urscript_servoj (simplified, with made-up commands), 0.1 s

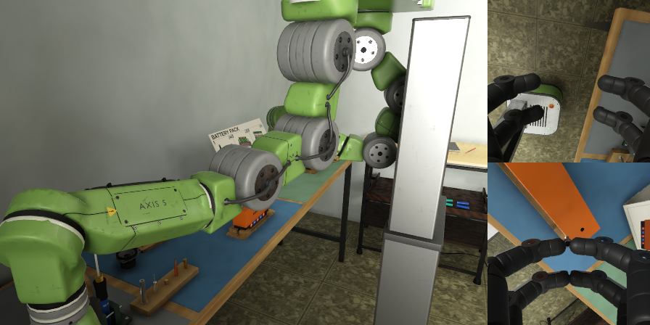R joints -13 -45 49 107 28 -122 86, 370 -192 152, 27 -19 -94, 78 -53 33, 3, tips 18 -10 131, 18 9 132, -18 7 130, -18 -7 130. L joints 77 10 59 32 45 -126 155, 199 688 170, 1 0 -100, 99 12 1, 53, tips 18 34 134, 18 -34 134, -18 -34 134, -18 34 134. Torso joints 788. Base. Camera -148 871 599, 48 -82 -30, -87 -50 -2
right: servoj([-0.2292, -0.7792, 0.8606, 1.8757, 0.4904, -2.1379, 1.4933])
right: rq_move(249)
right: set_thumb([0.018, -0.010, 0.131])
right: set_index([0.018, 0.009, 0.132])
right: set_middle([-0.018, 0.007, 0.130])
right: set_ring([-0.018, -0.007, 0.130])
left: servoj([1.3365, 0.1684, 1.0362, 0.5575, 0.7832, -2.2003, 2.7063])
left: rq_move(148)
left: set_thumb([0.018, 0.034, 0.134])
left: set_index([0.018, -0.034, 0.134])
left: set_middle([-0.018, -0.034, 0.134])
left: set_ring([-0.018, 0.034, 0.134])
set_torso([0.788])
set_base([0.000, 0.000, 0.0000])

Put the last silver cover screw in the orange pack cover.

right: servoj([-0.0980, -0.7176, 0.9165, 1.7344, 0.5968, -2.1803, 1.6642])
right: rq_move(255)
right: set_thumb([0.018, -0.008, 0.130])
right: set_index([0.018, 0.005, 0.130])
right: set_middle([-0.018, 0.006, 0.130])
right: set_ring([-0.018, -0.006, 0.129])
left: set_thumb([0.018, 0.034, 0.133])
left: set_index([0.018, -0.035, 0.134])
left: set_middle([-0.018, -0.034, 0.133])
